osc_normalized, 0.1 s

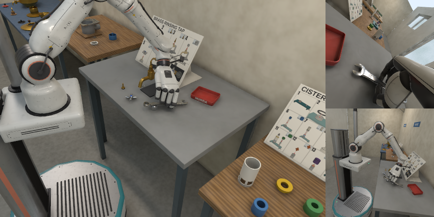R 574 -13 849, -17 -8 -98, 0 -100 8, 4, tips 24 47 154, 26 82 155, 9 62 99, -14 57 88, -30 57 79. Base. Camera 223 -875 1570, 28 73 -62, 94 -33 4

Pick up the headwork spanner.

[0.000, 0.000, 0.000, 0.000, 0.000, 0.000, 1.00, 0.000, 0.000, 0.000, 0.000, 0.000, 0.000, 0.000, 0.000, -0.012, 0.001, 0.006, -0.014, -0.003, 0.005, -0.009, 0.000, 0.000, 0.000]
